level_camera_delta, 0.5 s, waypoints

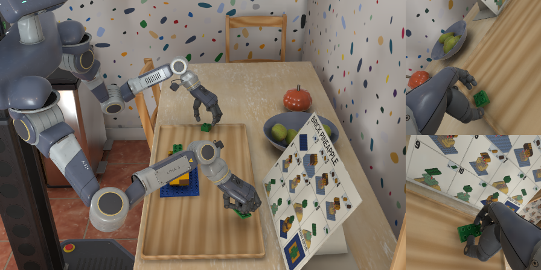R 96 949 1068, 0 100 0, 97 0 -23, 15, tips 17 25 107, 17 67 108, 6 44 68, -10 40 61, -21 40 55. L -4 944 1591, 0 100 0, -91 0 41, 51, tips 15 -14 124, 24 -79 125, 6 -79 125, -10 -40 66, -21 -39 60. Base. Camera 1734, -1 54 84, 100 2 0

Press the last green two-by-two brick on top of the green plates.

R427433576500460499485t500505498i501493498m500500495r500501496l500501497 L500500500500500500499t501500500i500500500m500500500r500500500l500500500 B500500500
